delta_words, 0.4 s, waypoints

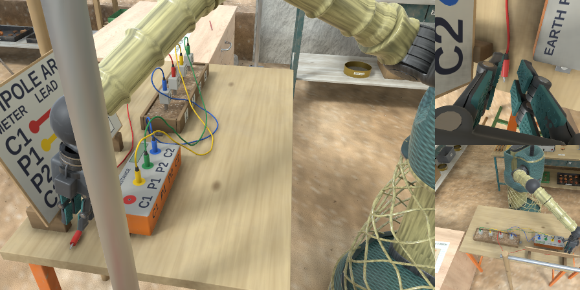R -271 533 540, -21 97 7, 93 22 -29, 22. Camera 606, 0 56 83, 100 0 0

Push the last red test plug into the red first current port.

R left 9 down 45 away 3 tipaway 0
